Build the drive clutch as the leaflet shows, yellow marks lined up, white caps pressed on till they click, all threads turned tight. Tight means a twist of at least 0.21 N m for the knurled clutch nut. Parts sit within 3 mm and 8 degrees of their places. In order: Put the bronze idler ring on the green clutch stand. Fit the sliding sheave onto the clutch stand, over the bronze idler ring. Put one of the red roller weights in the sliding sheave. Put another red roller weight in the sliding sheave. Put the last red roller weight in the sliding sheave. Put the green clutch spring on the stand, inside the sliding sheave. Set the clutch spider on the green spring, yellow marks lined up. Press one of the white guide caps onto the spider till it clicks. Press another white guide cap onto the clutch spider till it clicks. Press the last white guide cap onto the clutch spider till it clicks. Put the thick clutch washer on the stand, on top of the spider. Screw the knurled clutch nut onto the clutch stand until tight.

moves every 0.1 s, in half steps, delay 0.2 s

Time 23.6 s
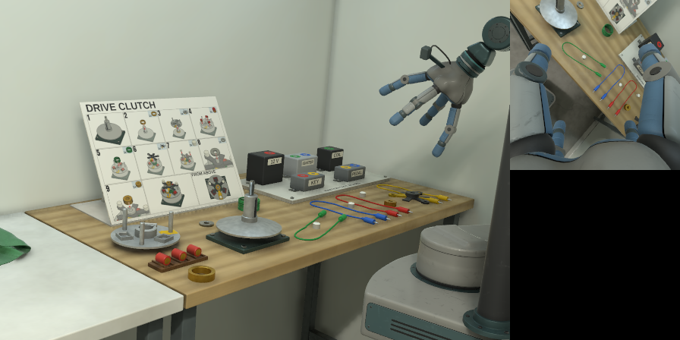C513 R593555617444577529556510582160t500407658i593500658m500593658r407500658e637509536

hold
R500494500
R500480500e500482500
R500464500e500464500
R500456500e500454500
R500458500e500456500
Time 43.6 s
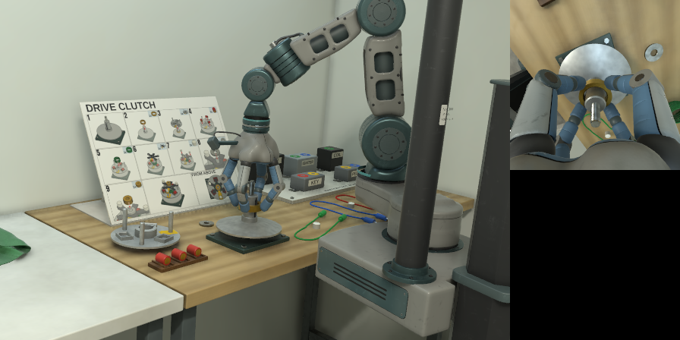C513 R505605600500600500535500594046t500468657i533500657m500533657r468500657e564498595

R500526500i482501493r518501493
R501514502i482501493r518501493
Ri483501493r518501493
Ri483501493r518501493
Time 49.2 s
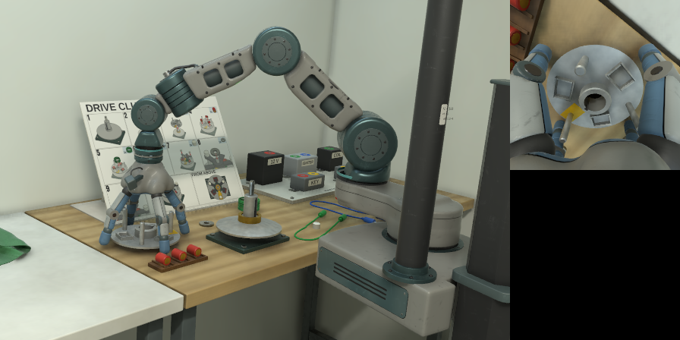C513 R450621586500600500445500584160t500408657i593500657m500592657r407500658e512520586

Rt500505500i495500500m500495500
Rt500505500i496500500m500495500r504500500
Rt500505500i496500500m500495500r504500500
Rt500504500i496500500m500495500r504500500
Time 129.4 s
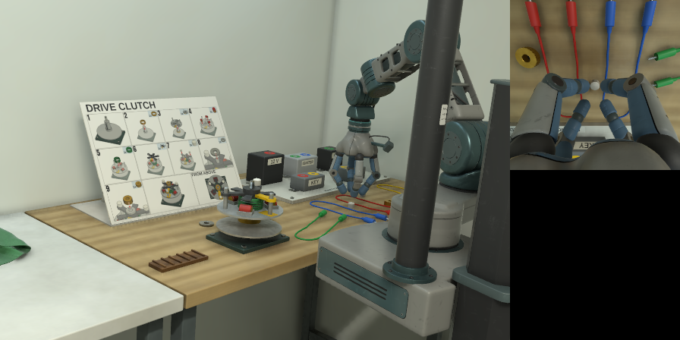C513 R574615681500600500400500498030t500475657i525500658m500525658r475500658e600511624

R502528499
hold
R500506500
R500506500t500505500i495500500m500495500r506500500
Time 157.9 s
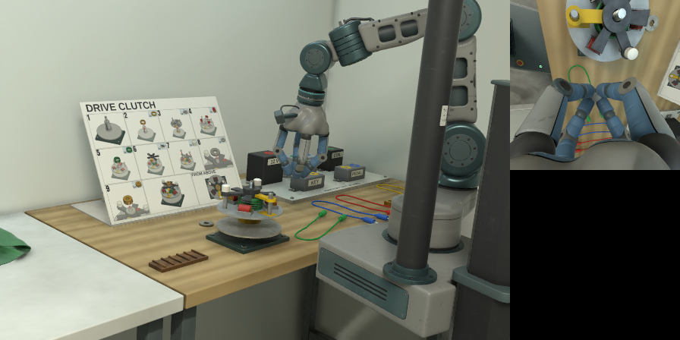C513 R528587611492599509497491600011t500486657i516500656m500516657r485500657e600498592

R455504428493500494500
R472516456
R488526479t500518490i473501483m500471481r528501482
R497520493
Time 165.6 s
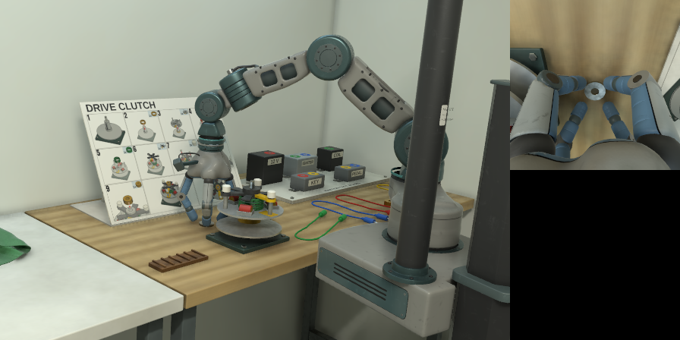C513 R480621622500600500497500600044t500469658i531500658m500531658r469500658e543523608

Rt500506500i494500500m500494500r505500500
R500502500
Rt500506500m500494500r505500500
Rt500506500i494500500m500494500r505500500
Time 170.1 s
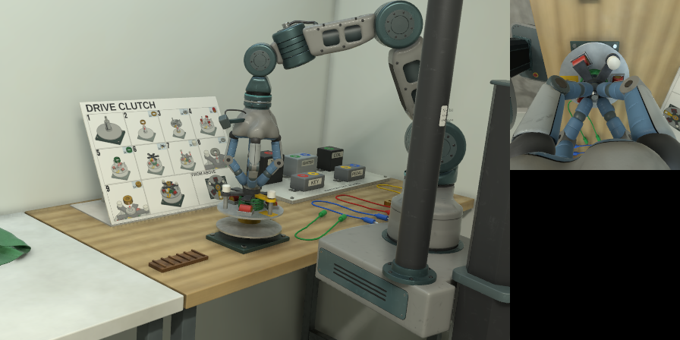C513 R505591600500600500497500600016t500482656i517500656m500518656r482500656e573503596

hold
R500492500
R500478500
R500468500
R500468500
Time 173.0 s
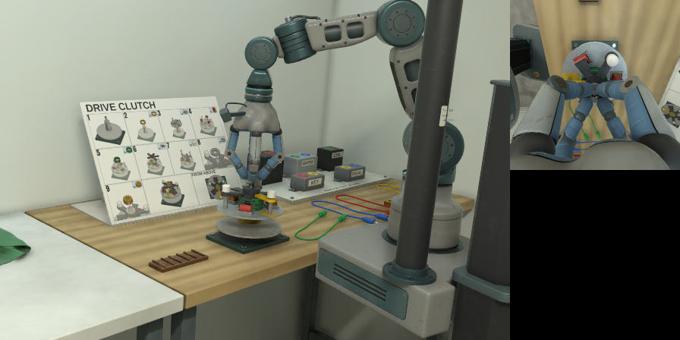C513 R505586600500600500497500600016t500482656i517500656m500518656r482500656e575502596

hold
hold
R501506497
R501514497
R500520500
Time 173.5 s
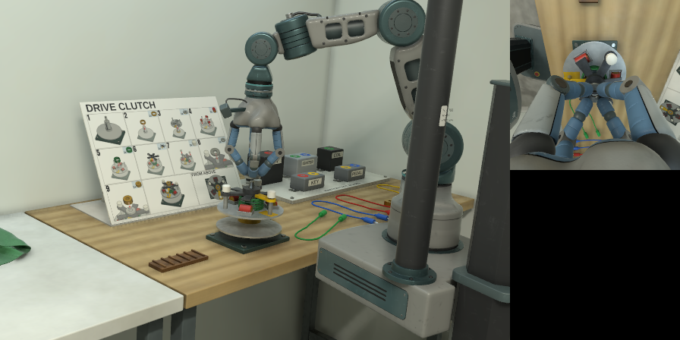C513 R505585600500600500497500600016t500482656i517500656m500518656r482500656e575502596

R498520501
R500520500
R500518500
hold
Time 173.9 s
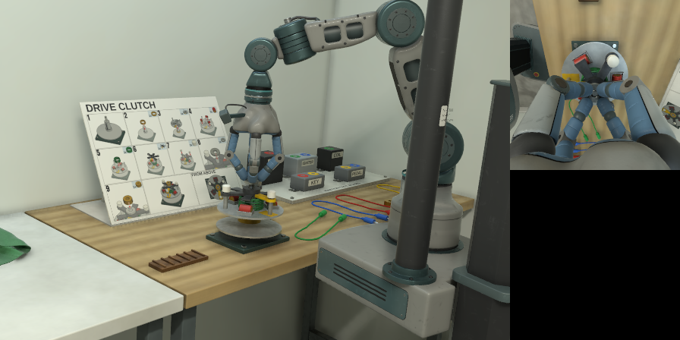C513 R505589600500600500497500600016t500482656i517500656m500518656r482500656e574502596

hold
R500500500
hold
hold
R500502500
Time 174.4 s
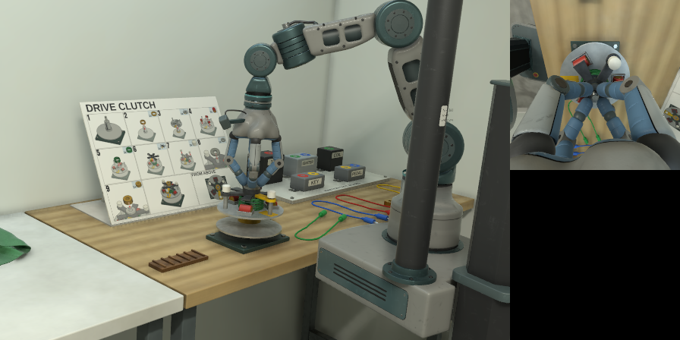C513 R505591600500600500497500600016t500482656i517500656m500518656r482500656e573503596

R500506500
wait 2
R500492500
R500478500
R500468500
R502470499
R500482500
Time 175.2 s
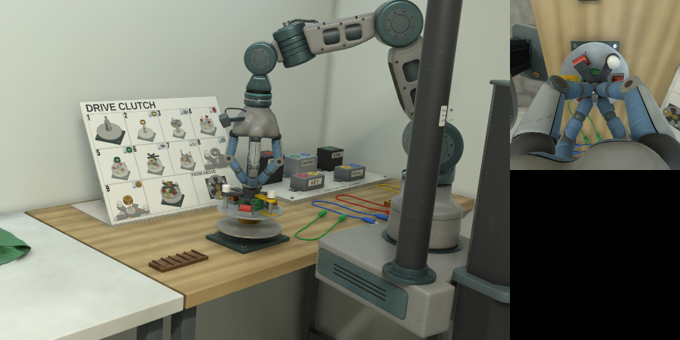C513 R505589600500600500497500600016t500482656i517500656m500518656r482500656e574502596

hold
hold
hold
R500506500
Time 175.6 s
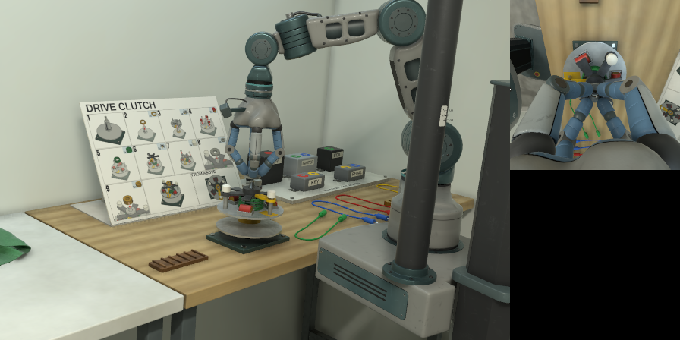C513 R505585600500600500497500600016t500482656i517500656m500518656r482500656e575502596

R500514500
R500520500
R500520500
R502518499
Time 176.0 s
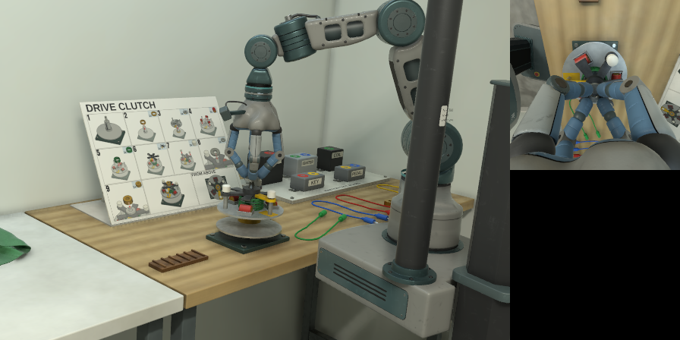C513 R505588600500600500497500600016t500482656i517500656m500518656r482500656e574502596

R500516500
R500510500
hold
hold
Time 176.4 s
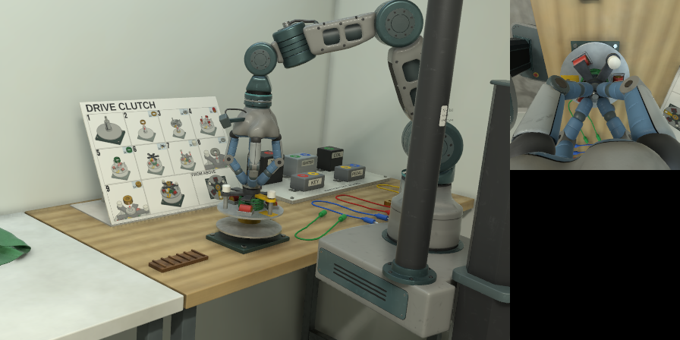C513 R505591600500600500497500600016t500482656i517500656m500518656r482500656e573502596

R500500500
hold
Rt500507497i488500494m500488494r511500494
Rt500500499i498500497m500497497r503500497
Rt500491502i508500501m500508501r493500501
R500500500t500488502i512500502m500512502r489500502
Rt500489502i513500503r488500503
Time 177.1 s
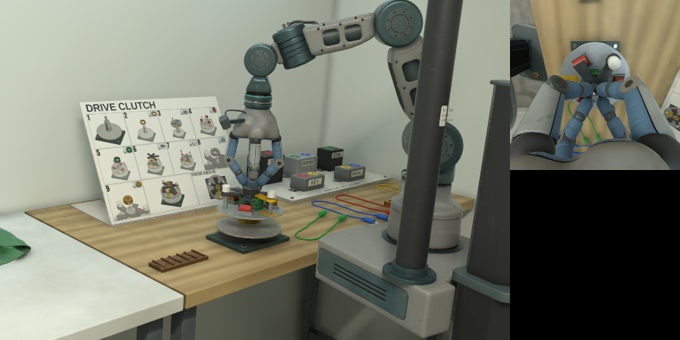C513 R505591600500600500497500600017t500482655i517500655m500518655r481500655e573503596

Ri508500502r493500502
Ri503500500m500503500
Rm500501500
hold
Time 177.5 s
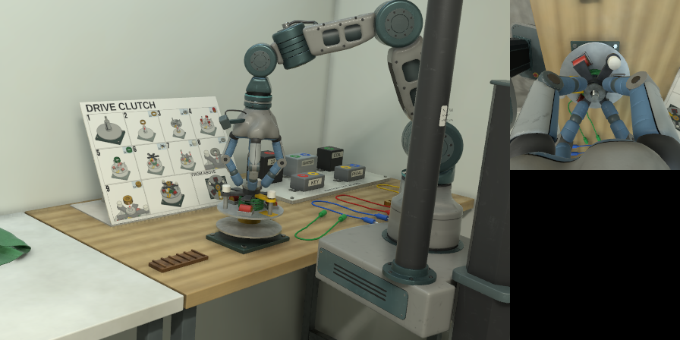C513 R505591600500600500497500600040t500470658i529500658m500529658r471500658e573503596

hold
R500480500
R504464503t500501500i499500500m500498500r502500500
R518462516500496500500m500499500r501500500
R537472536501490502500
R561486558505482506500
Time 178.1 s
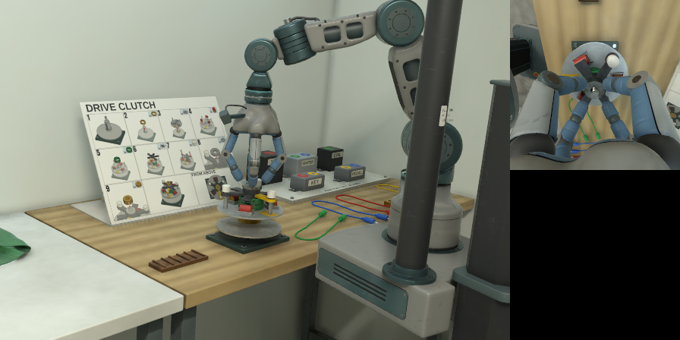C513 R505588600500600500497500600040t500470658i529500657m500529658r471500658e575502596

R579498573511474510500
R591506581519468511500
R592508582523462511500i501500500
R592512582528458507500
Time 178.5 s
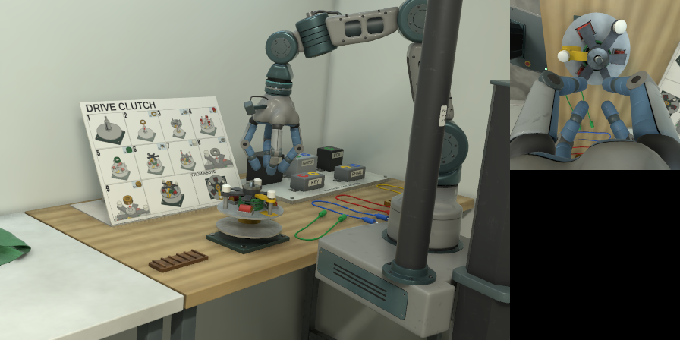C513 R517584611495600504485495599039t500471658i528500657m500528658r472500658e588499596

R593514584529456502500
R593516584525454492500
R591516585522452485500
R589518584517452481500
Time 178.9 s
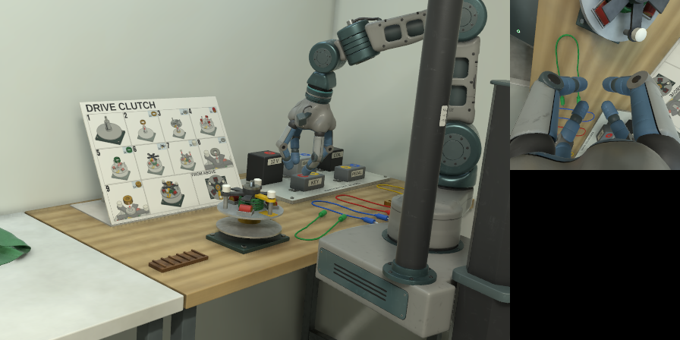C513 R538587631486597521454475585039t500471658i529500657m500528658r472500658e610497591

R589520584514450478500
R589520584511450477500
R589522586509450476500
R589522586501452475500
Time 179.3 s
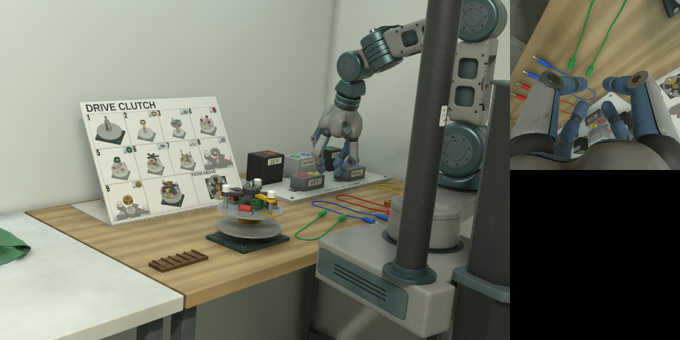C513 R558591649490596527424475560039t500471658i529500657m500528658r472500658e613497589

R589524586493454477500
R586524588484454481500e491520569
R589526589477456484500e495530587
R590528588474460488500e499540600
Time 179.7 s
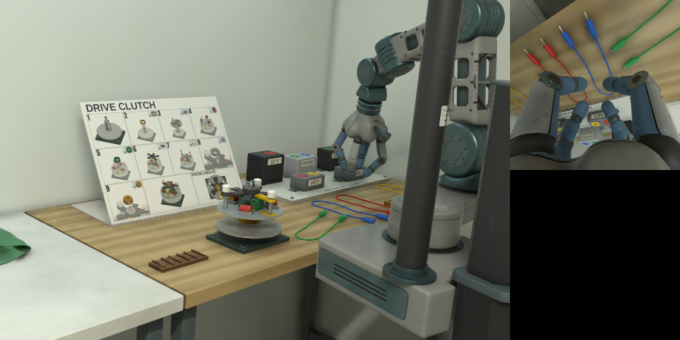C513 R574595665496597525407487534039t500471658i529500657m500528658r472500658e611498595

R585532586476462491500
R579534578480470496500
R568536565488476499500
R542536542496486500500
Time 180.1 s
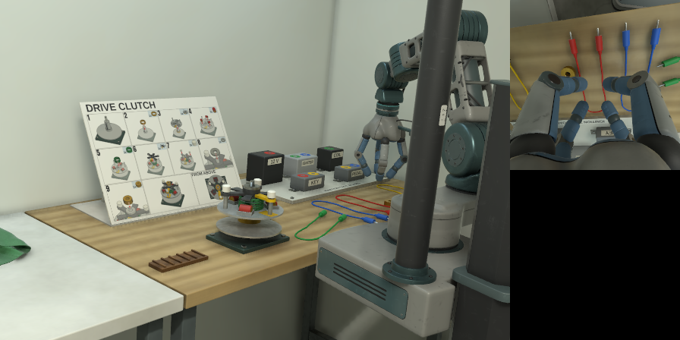C513 R595602684500600504400500503039t500471658i529500657m500528658r472500658e612508620

R520532519
R505520506
R501508502502500499500
hold
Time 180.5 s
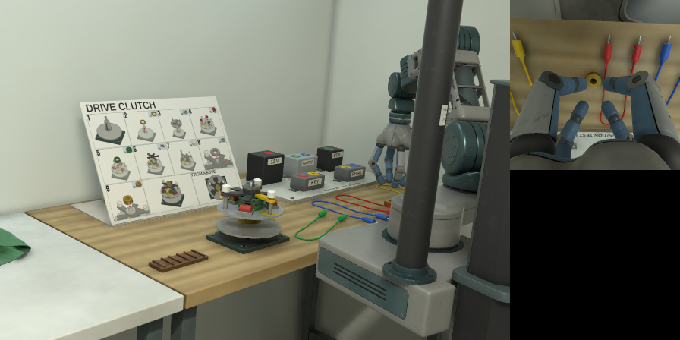C513 R603609692500600500400500494039t500471658i529500657m500528658r472500658e613513627

hold
hold
hold
R500518500
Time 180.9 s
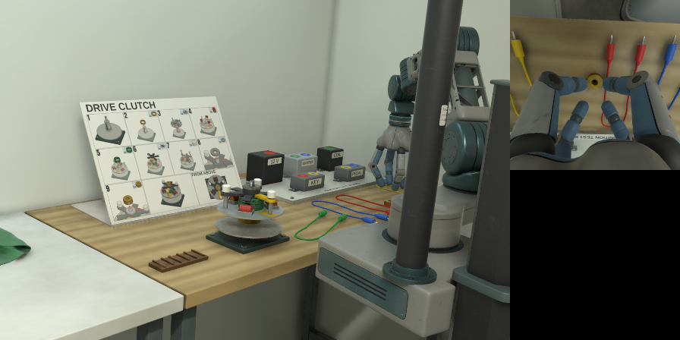C513 R603609692500600500400500494039t500471658i529500657m500528658r472500658e613513627

R502536499
R502544499
R501538497
R499530498
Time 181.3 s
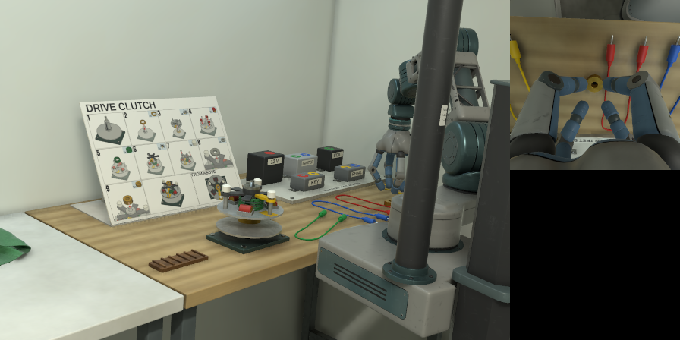C513 R604613692500600500400500494039t500471658i529500657m500528658r472500658e613514629

R500522500
R502512504
R503504507
R503500507
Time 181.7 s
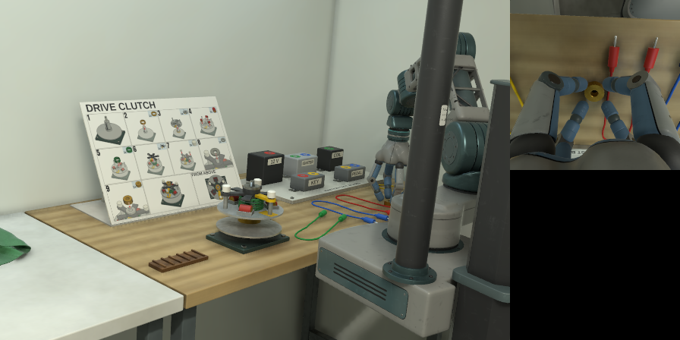C513 R604620692500600500400500494039t500471658i529500657m500528658r472500658e612517631

R505500506
R505502506
R505506506
R503508505
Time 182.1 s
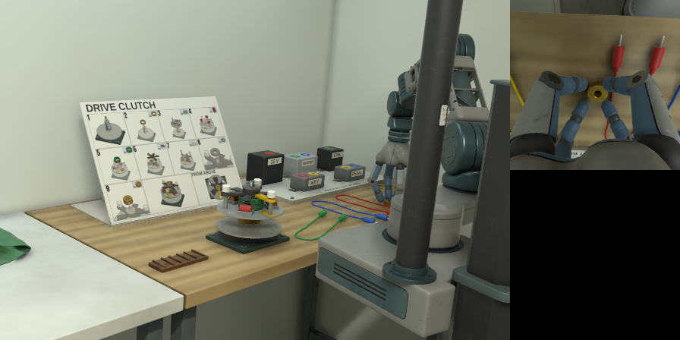C513 R605620693500600500400500494039t500471658i529500657m500528658r472500658e613518632

R501508502i499500500
R500506500
hold
hold
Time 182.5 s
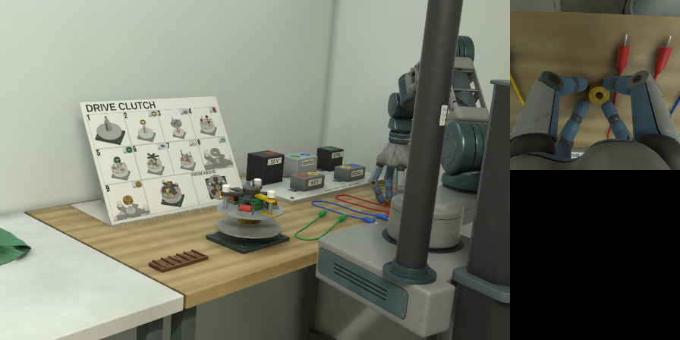C513 R605622694500600500400500494039t500471658i530500657m500529658r472500658e613519633

Rt500505500i500500501m500495500r506500500
Ri501500500
Rt500505500m500499500
Rt500505500m500501500r506500500
Rt500505500r506500500
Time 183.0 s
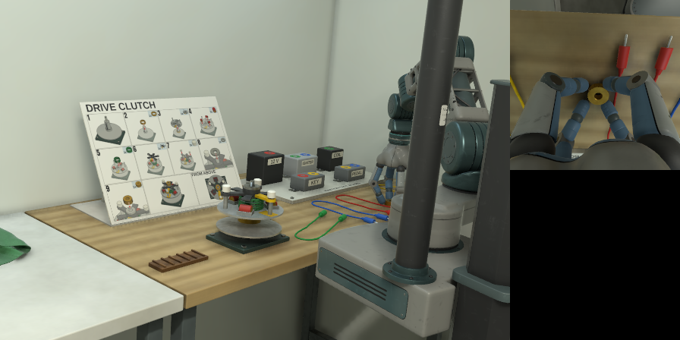C513 R605622694500600500400500494033t500474658i530500658m500527658r475500658e613519633

Rt500501500r506500500
R500500500t500499500r506500500
Rt500505498i493500498m500491497r507500497
Rt500510495i485500494m500484493r513500492
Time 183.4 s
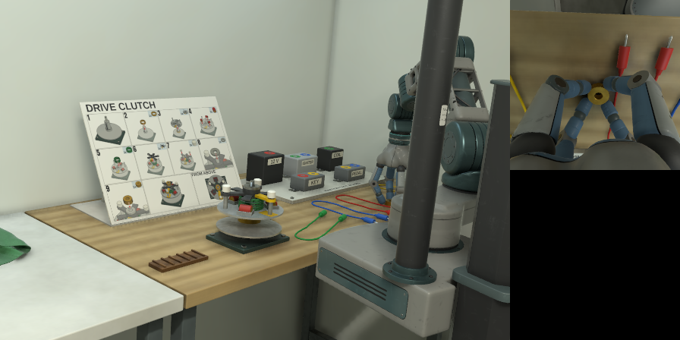C513 R605622694500600500400500494030t500479658i531500657m500528658r481500658e613519633

Rt500515493i477500491m500477490r520500488
Rt500510495i483500493m500484492r514500491
Rt500509496m500484493r513500493
Ri483500493
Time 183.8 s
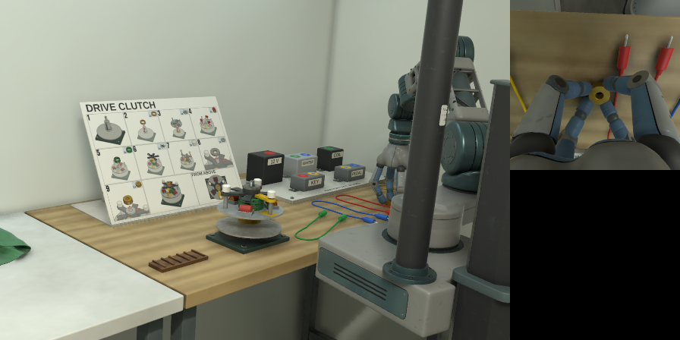C513 R605622694500600500400500494025t500481656i530500657m500525657r484500657e613519633

hold
hold
R500480500
R496458497500498500500
R479448479502490499500
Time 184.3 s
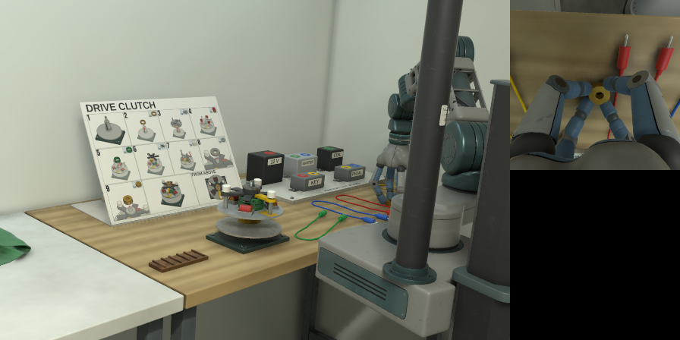C513 R605622694500600500400500494025t500481656i530500657m500525657r484500656e613519633

R455450457504480500500i481500492m500483492r514500493
R432452435513468498500t500511495i479500491m500481491r516500491
R418454421521456497500t500512494i477500489m500479489r518500490
R411458414524446495500t500513494i476500489m500478489r519500489e491454393
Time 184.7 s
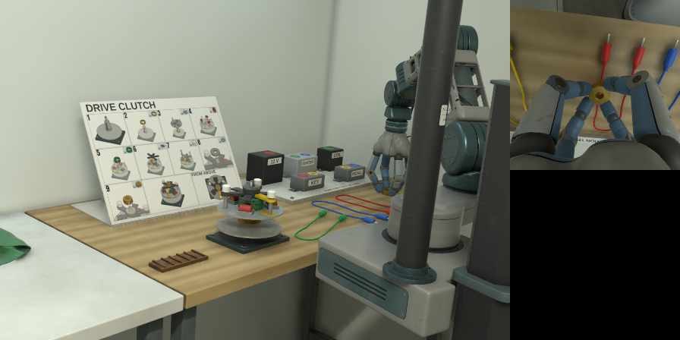C513 R599612688500600503401501485025t500481656i530500657m500525657r484500657e612513626

R410462412526438494500
R411464410526434494500m500478489
R409466410521430492500
R408466413513426490500
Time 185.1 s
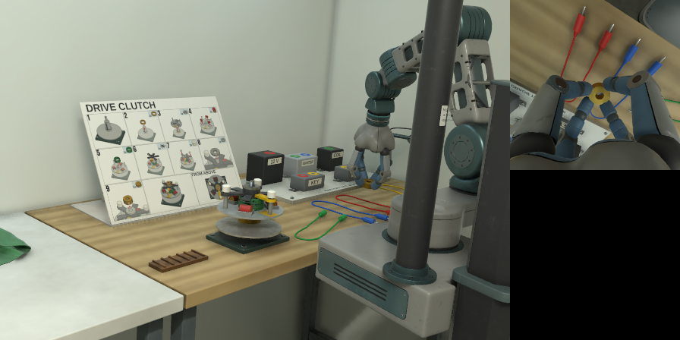C513 R580603671499598522416511447025t500481656i530500657m500525657r484500656e609503605

R409468415507424488500
R408470413503422488500
R408470413500422487500
R409472415500422487500r518501490
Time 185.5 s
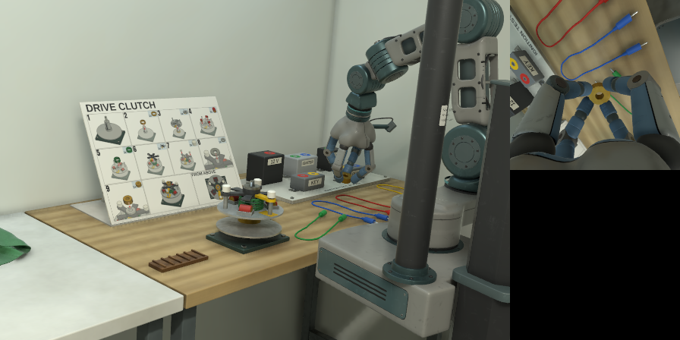C513 R559595650491595529462524410025t500481656i530500657m500525657r484500656e611498590

R407472416500422487500
R406472414496424486500
R406474414490426485500
R404476415487430482500
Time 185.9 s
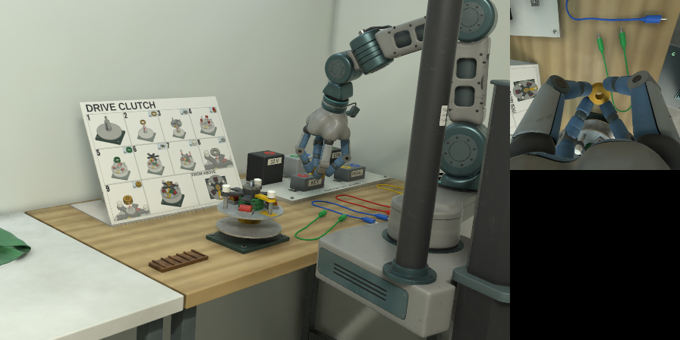C513 R539589632486597522519524405025t500481656i530500657m500525657r484500656e608497591

R404478415483434479500i475501488r517501490
R404480415483438479500
R405482417485446483500e397518511
R415488423490456487500
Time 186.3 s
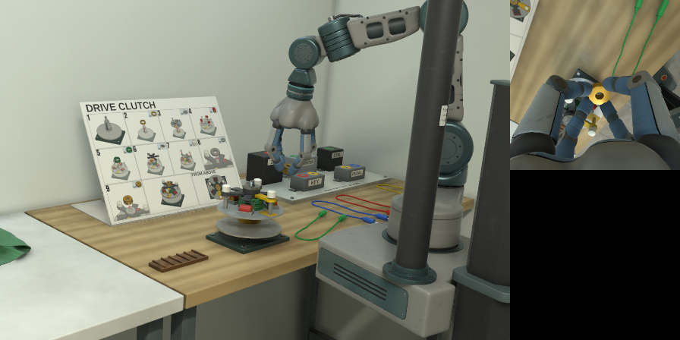C513 R522585616492599508560511421025t500481656i530500657m500525657r484500656e596498595

R431498433494468492500
R453512456496482497500
R474522479497492499500
R493518494
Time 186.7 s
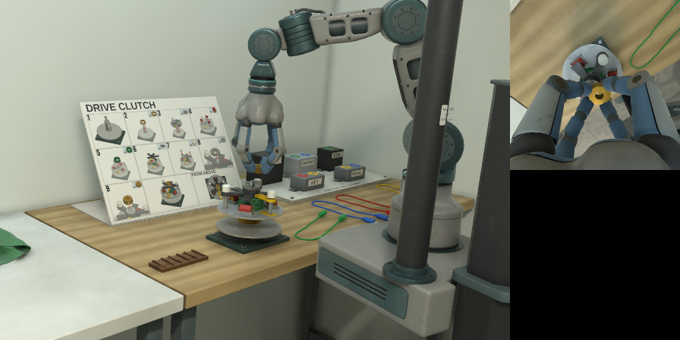C513 R505584600500600501581500442025t500481656i530500657m500525657r484500656e577501597

Ri475501488m500477488r517501491
hold
R502498499
hold
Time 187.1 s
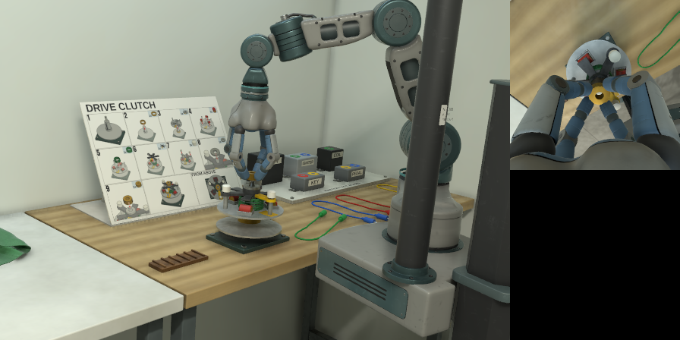C513 R503587599500600500582500443025t500481656i530500657m500525657r484500656e573502597

R500500500
R501502502
R503508501i475501488r516501492
R503514501i475501488r516501492
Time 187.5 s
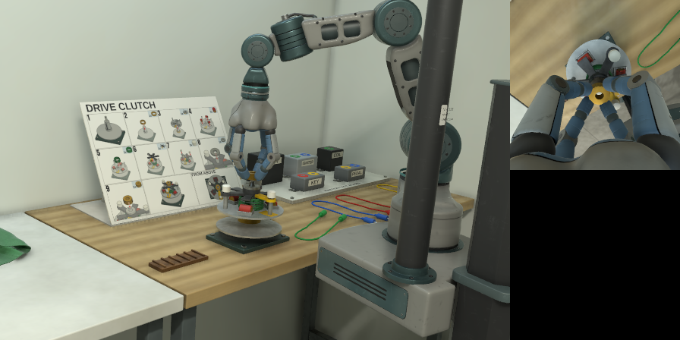C513 R503587599500600500582500443025t500481656i530500657m500525657r484500656e573502596

R500514500i475501488r516501492
R500508500i475501488r516501491
hold
hold
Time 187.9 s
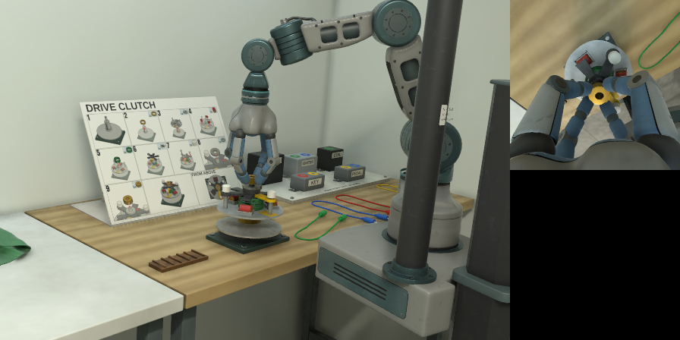C513 R503589599500600500582500443025t500481656i530500657m500525657r484500657e572502597

R499502503500540500500
R498502505500580500500
R499502507500598500500i475501488r516501491
R501502506500600500500i475501488r516501491
R502502508500602500500i475501488r516501491
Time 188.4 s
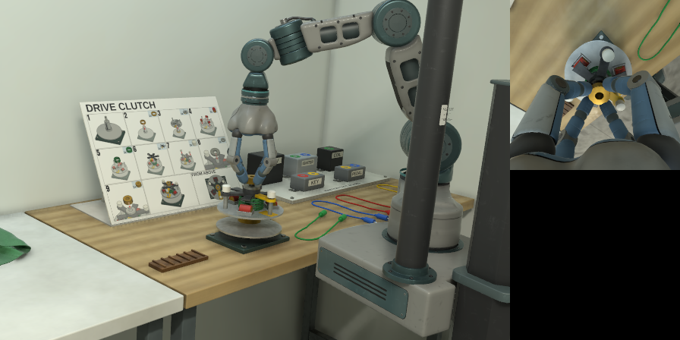C513 R503589600500600500564500423025t500481656i530500657m500525657r484500657e572502597

R503502507500602500500i475501488r516501492
R505502506500602500500i475501488r516501491e506506499
R505502506500600500500i475501488r516501492
R507502506500600500500i475501488r516501491
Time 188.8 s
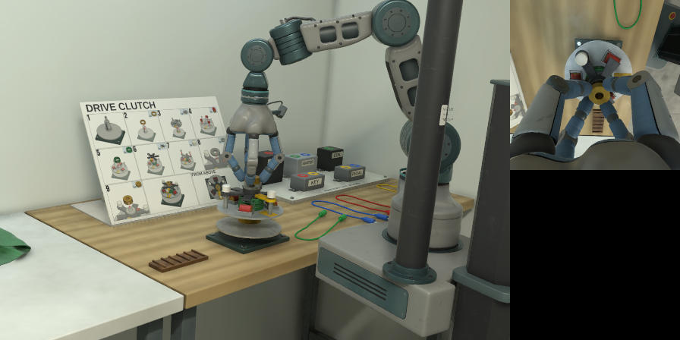C513 R503589601500600500489500401025t500481656i529500657m500525657r484500657e572503597

R509502505500600500500i475501488r516501491
R508502503500602500500i475501488r516501491
R510502502500602500500i475501488r516501491
R509502500500600500500i475501488r516501491
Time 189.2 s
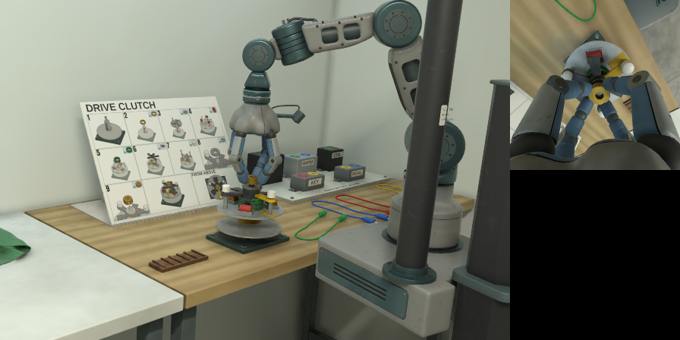C513 R504589602500600500432500426025t500481656i529500657m500525657r484500657e573503597

R511502499500600500500i475501488r516502492
R510502498499600498500i475501488r516502492e507506497
R509502496499600498500i475502488r516502492
R508502494500600500500t500512494i475502487r516502491
